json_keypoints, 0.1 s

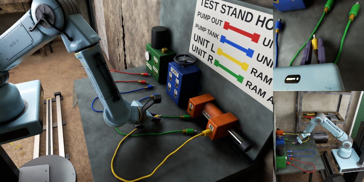R 618 -279 26, 81 13 -57, 16 -99 0, 16. Base. Camera 372 -734 551, 27 75 -60, 93 -36 -2
{"arm": {"points": [520.9, -294.9, 94.6, 614.9, -261.1, 25.7, 620.9, -296.7, 25.8]}, "base": [0.0, 0.0, 0.000]}

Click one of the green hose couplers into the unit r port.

{"arm": {"points": [517.9, -297.4, 84.6, 613.3, -271.6, 15.7, 616.5, -291.3, 15.8]}, "base": [-0.1, 0.0, 0.000]}
